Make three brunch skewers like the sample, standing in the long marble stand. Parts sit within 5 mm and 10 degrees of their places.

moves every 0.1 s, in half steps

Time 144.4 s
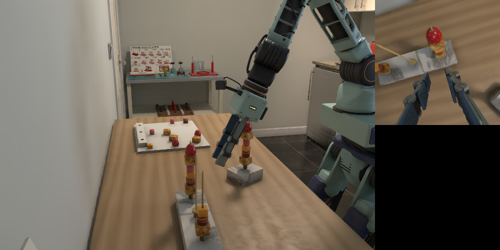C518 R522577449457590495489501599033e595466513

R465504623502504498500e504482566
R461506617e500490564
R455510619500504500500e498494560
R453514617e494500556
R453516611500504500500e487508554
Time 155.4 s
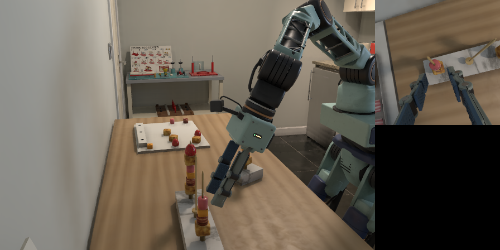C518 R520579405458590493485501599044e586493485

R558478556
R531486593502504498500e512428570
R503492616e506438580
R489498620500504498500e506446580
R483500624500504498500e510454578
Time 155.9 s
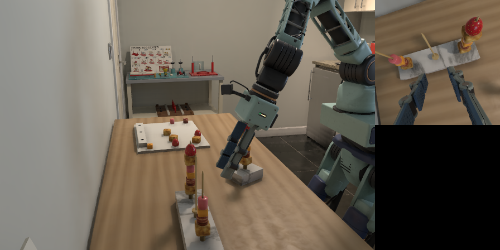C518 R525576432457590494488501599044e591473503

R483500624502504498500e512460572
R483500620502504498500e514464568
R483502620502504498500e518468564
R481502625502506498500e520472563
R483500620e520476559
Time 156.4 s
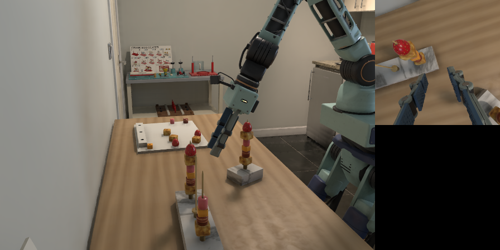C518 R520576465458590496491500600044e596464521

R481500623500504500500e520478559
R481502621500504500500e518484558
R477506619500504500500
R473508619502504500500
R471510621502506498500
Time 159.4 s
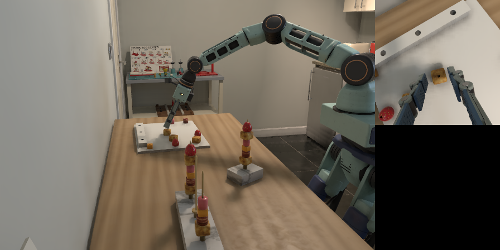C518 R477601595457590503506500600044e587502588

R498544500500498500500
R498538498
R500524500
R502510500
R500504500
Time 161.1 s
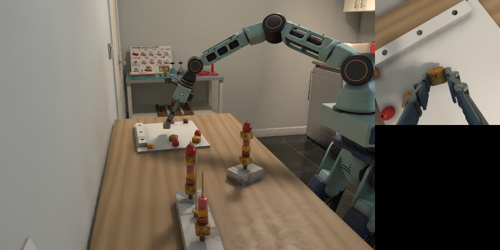C518 R477598593457590502505500600032e588500587

R518442409
R521456389500496500500
R523460383
R523462385498496498500e507448452
R521462385498496498500e505456452
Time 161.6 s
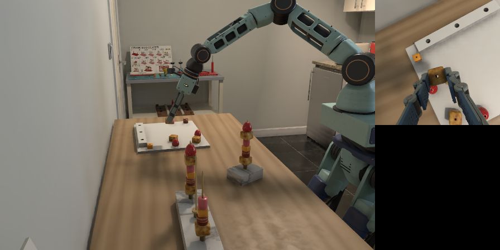C518 R482585565457590501502500600032e590482575

R521464387500496498500e505458448
R521464383500496498500e505460446
R523464383500496498500e504464444
R523464387500496500500e507468446
R521462385500496500500
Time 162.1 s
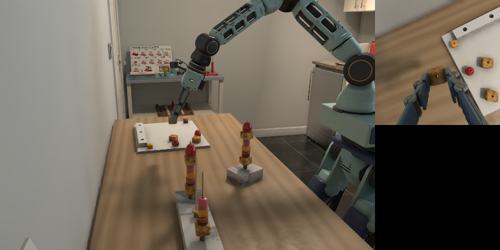C518 R488575534457590500499500600032e592471560

R521462385500496498500
R521464383498496498500
R521464383498496500500
R523462383500496500500e501488450
R521462387500496500500e499492452
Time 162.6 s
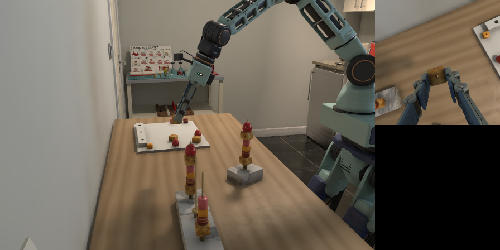C518 R494564501458591498496500600032e593466544

R519464389500496500500e497496450
R521464383500496500500e495500448
R521466385500496500500
R521470385
R521474383498496500500
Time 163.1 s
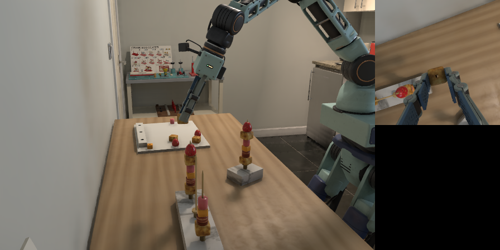C518 R500555471458591497493500600032e591466530

R523478379
R521484381500496502500e484526434
R521490381500496502500e482532432
R521496377498496500500
R523500377498494500500
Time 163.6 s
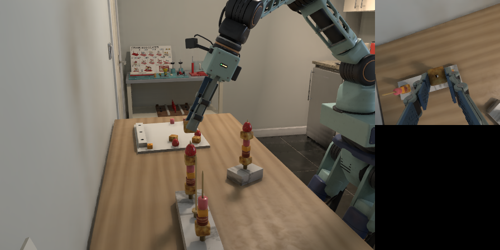C518 R506551438458591495489500599032e587474510

R523506379
R521510381500496502500
R517512395
R516512414
R512508438498498502500
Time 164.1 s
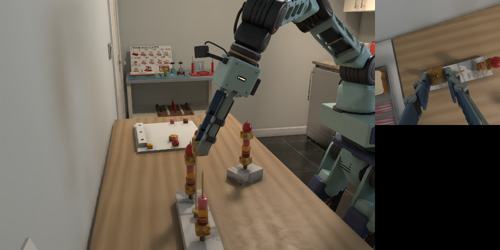C518 R511554408459591495486500599032e588489486

R507504462
R502502484
hold
R500500500500498500500
hold
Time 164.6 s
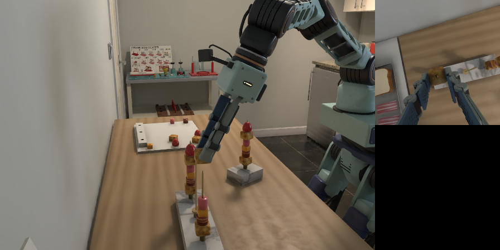C518 R512554403458590494485500599032e589492482

hold
R500510500
R500522502
R500530502e490506506
R500532500e490510506
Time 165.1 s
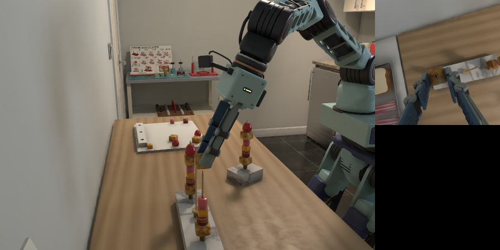C518 R512558403458590494485500599032e588493483

R500538500
R500546500
R500556500
R500562500
R500552500
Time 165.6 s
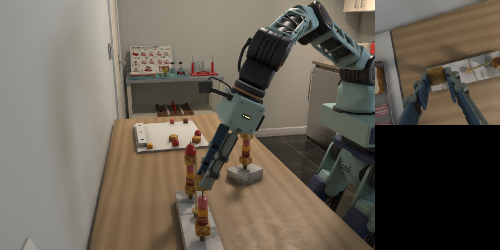C518 R512572403458590494485500599032e586496483

R500530500500500500512
R500512502
hold
hold
hold
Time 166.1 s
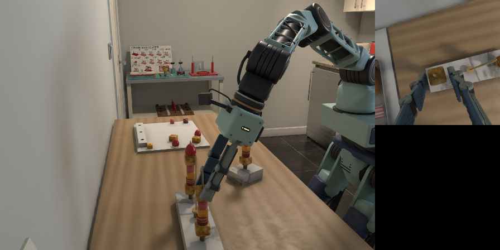C518 R512576403458590494485500599044e585497483

hold
R512496502
R528490503
R550480509
R569476520e517436534
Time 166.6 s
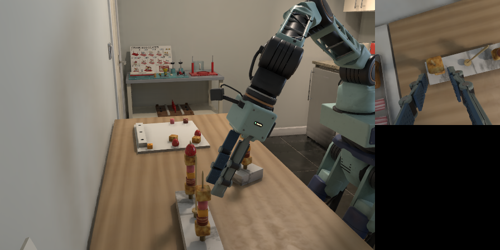C518 R520573405458590494485500599044e587491485

R558478556
R535486593
R511494618
R495500624
R487504624e510456584
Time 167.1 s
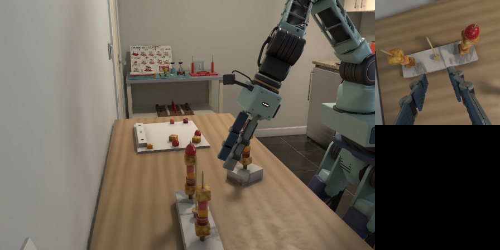C518 R526571432457590493485500599044e592471505

R487508624e512462580
R489510620e518466572
R489512622
R489514620
R487516620
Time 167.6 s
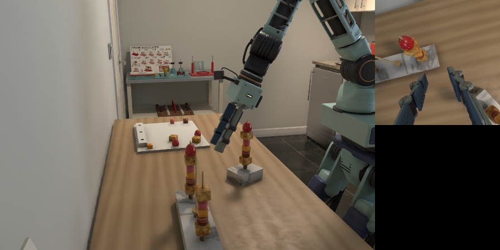C518 R522574465457590493485500599044e598461524

R487518618
R489522620e514490558
R489524620
R489522616
R489524620
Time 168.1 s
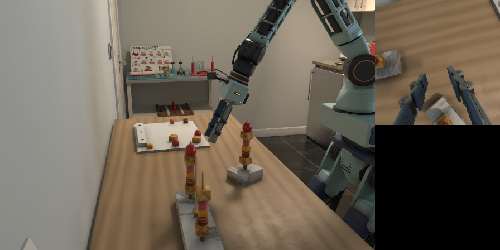C518 R519580498458590493485500599044e603458539

R489524620
R489524618
R487524618e502514570
R489524616
R489522616
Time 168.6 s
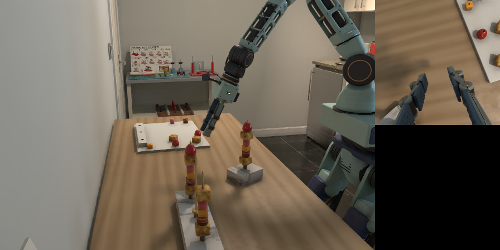C518 R516586530458590494485500599044e604461556

R487522620
R487522618
R489524618
R487524618e516546590
R487524618
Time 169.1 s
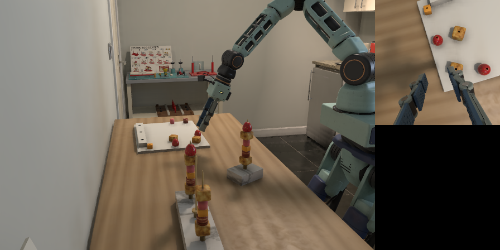C518 R513593563458591494485500599044e607471579

R489522616
R489520604
R490516586
R494512560
R497508536
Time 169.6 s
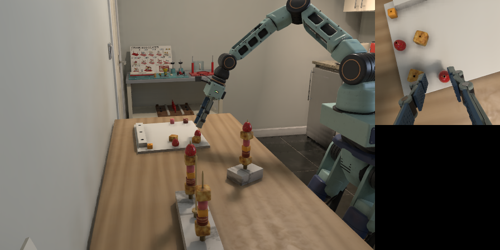C518 R511597586458591494485500599044e612483596

R498504518
R498500506500502500500
hold
R500500498500500500500
hold
R500502500
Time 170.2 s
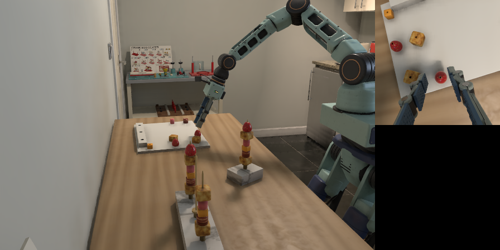C518 R511598588458591494485500599044e612484597

R500510500
R502520502
R502536502e490520508
R500546502
R500540502
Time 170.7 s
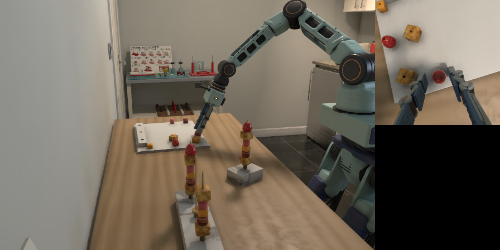C518 R511606588458591494485500599044e610488598

R500526500
R500512500
hold
hold
R500500500500500500484
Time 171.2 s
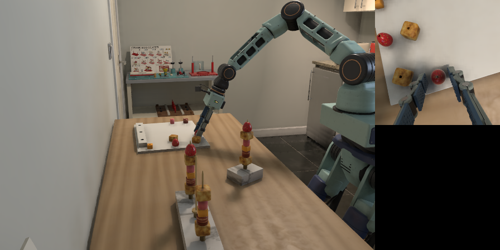C518 R511608588458591494485500599044e608489598

hold
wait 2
R500500500500500500497
hold
hold
R500486500
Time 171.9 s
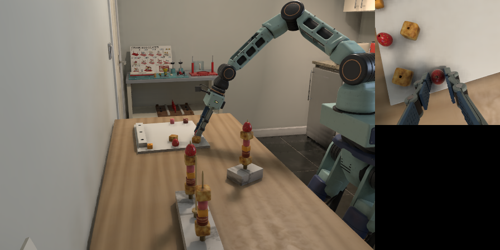C518 R511609588458591494485500599029e608489598

R500470498
R502444492
R501426480
R500428442
R501444406e497444448
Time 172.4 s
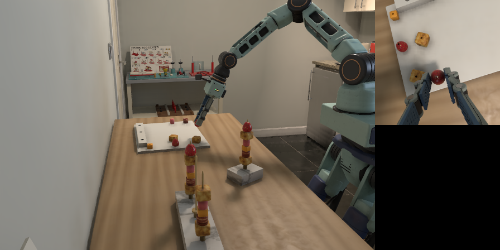C518 R511594582458590494485500599029e613480593

R499454386e486446436
R499458384e484450430
R501462384e484454428
R501462380e486458428
R501462382e488466432
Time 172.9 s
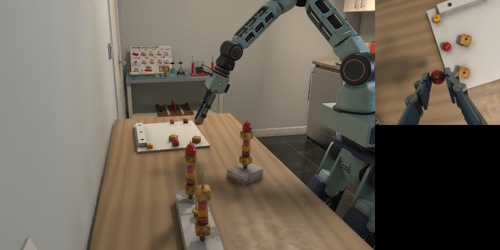C518 R511582550458590494485500599029e609466574

R503462382e490472434
R501460382e492474434
R501460384e490480438
R501460382e490486442
R499462384e489490446
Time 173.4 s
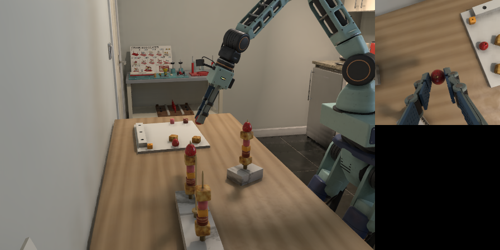C518 R511571518458591494486500599029e606459556

R499460380e487494446
R501460380e483498446
R501460380e481502449
R501462382e479506449
R501464384e475512447
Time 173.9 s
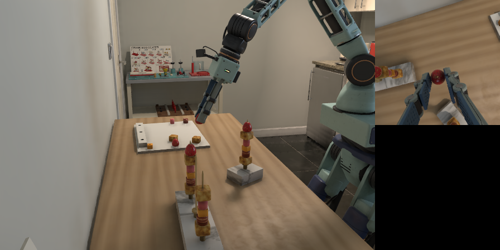C518 R511560485458591494485500599029e601459541

R499464382e472516445
R499468382e468520441
R501474378e466526435
R501480380e466532429
R501484376e468538421
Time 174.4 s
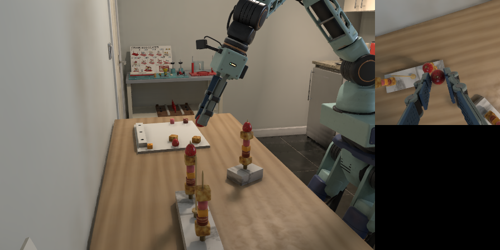C518 R512552452459591494485500599029e592466524

R499492376e470544415
R499498372e473552407
R501506376e479560403
R501510378e487568398
R499512390e497568402
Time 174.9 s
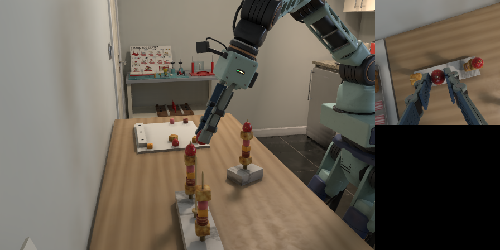C518 R512552419459591494486500599029e586482498

R499510406e506564412
R498506436e506550436
R499504460
R498502482
hold
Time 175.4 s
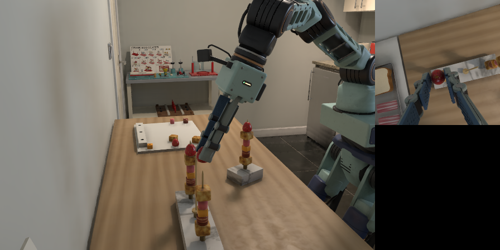C518 R512555403459591494485500599029e587494482

hold
hold
hold
R500510500
R500522500
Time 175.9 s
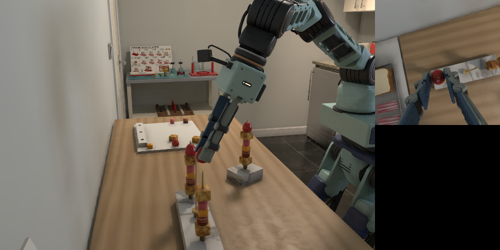C518 R512555403458591493485500599029e587494483

R500530502
R500534502
R500542500
R500550500
R500544500
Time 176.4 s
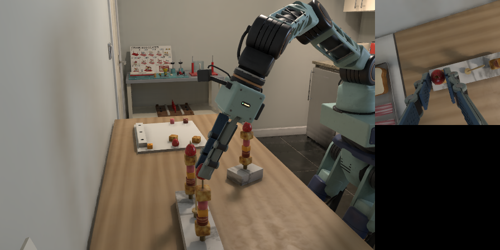C518 R512566403458591494485500599029e585495483

R500530500500500500512
R502514500
hold
hold
hold
hold
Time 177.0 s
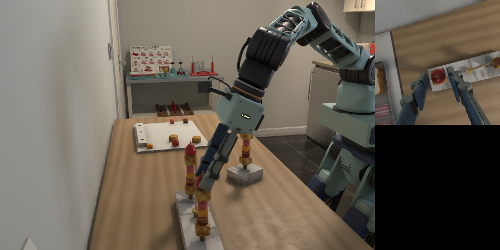C518 R512570403458591494485500599041e585496483

R498488500
R498472504
R500448514
R501434532500502500503
R500436566500506500500e500442558
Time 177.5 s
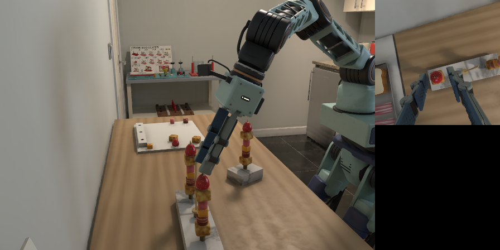C518 R512560406458590494486500599043e586491486

R499452598500510500500e498430584
R497472616500510498500
R499488620502510498500
R499502620502510498500
R497508622500512498500e518452582
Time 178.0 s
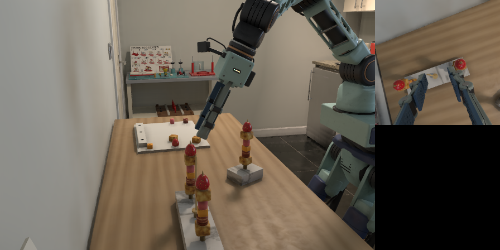C518 R511553436457590497495500600044e589472510

R497516624500512498500e518460578
R499522622502510498500
R499528618502510498500
R499532616502512498500
R499540618500512498500
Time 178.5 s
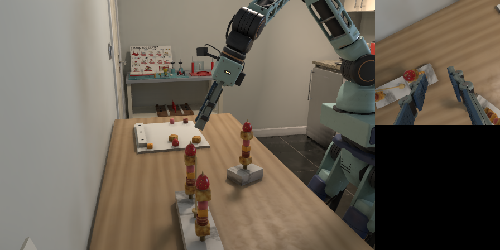C518 R511559469458591502505500600044e596463528

R499542612500510498500e513490548
R499544614502510498500e509494546
R497544612502510498500e509494540
R497544610500510498500e509496538
R499544614500510498500e507500538
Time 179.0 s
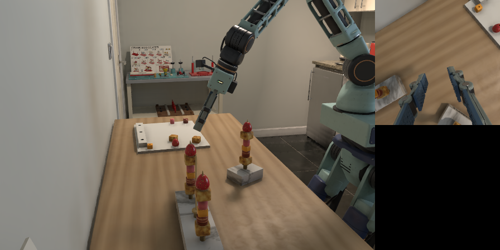C518 R510571500459591506514500599044e599460540

R499544614500510500500e505502536
R499544612500510500500e501504536
R499544612500512500500e497508536
R499544614500512500500e495512538
R499544614500510500500
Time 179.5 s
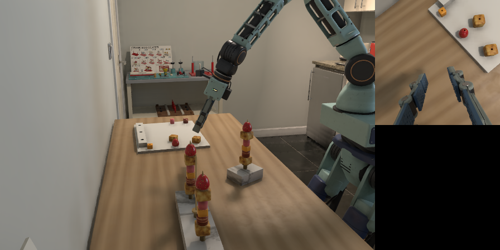C518 R510583531460591509524501597044e600462550

R499544612502510500500
R499544614502510498500
R497542608500510500500
R499538600500510500500e491526546
R498530582500508500500
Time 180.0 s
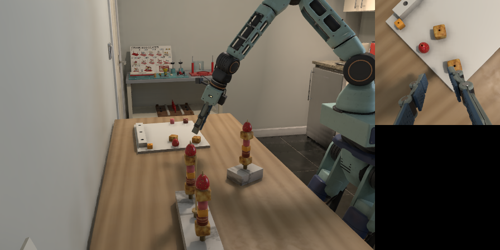C518 R509595561461591513533500595044e597468562

R500522560
R499514536
R498506516502502500500
hold
hold
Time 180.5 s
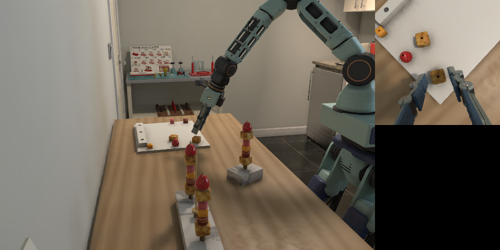C518 R509599570462591514535500594044e596471566

hold
R500508498
R500518498
R498534498
R498542498
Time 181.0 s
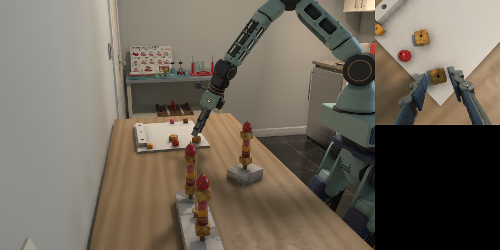C518 R509603569462591514535500594044e594472565

R500538500
R502524500
R500510500
hold
hold
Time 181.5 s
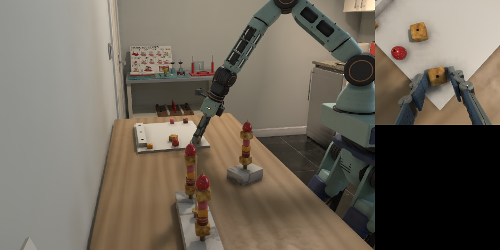C518 R509608569462591514535500594044e590475562

R500500500500500500485
hold
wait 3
R500500500500500500496
hold
hold
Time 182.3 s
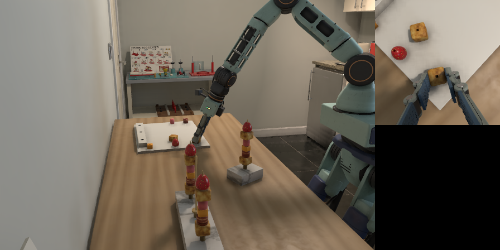C518 R509608569462591514535500594032e590475562

R500486500
R500470498
R502444492
R499424480500498500500e544466513
R500424444500494500500e540464495
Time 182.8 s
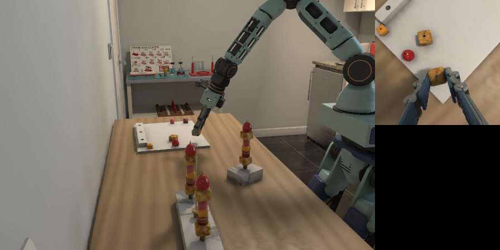C518 R509597567462591514535500594032e596469564

R500436410500490500500
R499444390500488500500
R499448382500488498500
R499452384500488498500
R499450382500488500500e507486466
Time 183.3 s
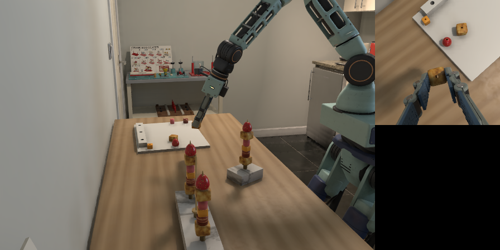C518 R509581539461591511525499597032e601462553

R499452386498488500500
R499452388498488500500
R499450384500488500500
R499448382500488500500
R499450384500488500500e489500468
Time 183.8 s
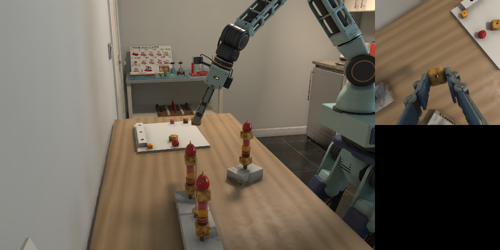C518 R509568507460591506514500599032e602459543

R499452386500488500500e485506470
R497454386498488500500
R499456380498486500500
R499464380500486502500
R499470376500488502500
